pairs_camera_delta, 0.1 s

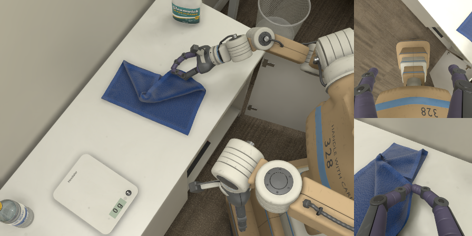R -6 -164 1365, -82 19 54, 2 -93 36, 0, tips 0 -9 145, 0 3 146. L 121 160 885, 10 35 93, -20 -91 37, 126, tips 0 75 146, 0 -74 147. Camera 1996, -3 -37 -93

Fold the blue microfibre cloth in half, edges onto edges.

R: position x=+6 y=+14 z=-25 rotation rx=+3.7 ry=-5.1 rz=-1.9 thumb thumb_x=+0 thumb_y=+32 thumb_z=-22 index index_x=+0 index_y=-44 index_z=-38 | L: position x=+0 y=+0 z=+0
